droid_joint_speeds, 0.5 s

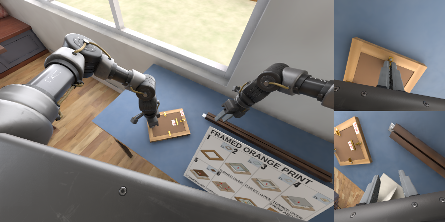R joints 81 26 -107 80 -57 17 -62, 529 -149 129, -18 36 -91, 42 -81 -41, 42. L joints 79 21 -124 95 -53 -14 -71, 457 192 34, 1 0 -100, 81 59 1, 3. Torso joints 862. Base. Camera 116 17 745, 53 14 -84, 26 -97 0

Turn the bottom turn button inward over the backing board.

[0.00, 0.01, 0.00, 0.02, 0.01, -0.01, 0.00, 0.62, -0.01, 0.05, 0.03, 0.11, -0.03, -0.07, -0.19, 1.00, 0.004, 0.000, 0.000, 0.000]
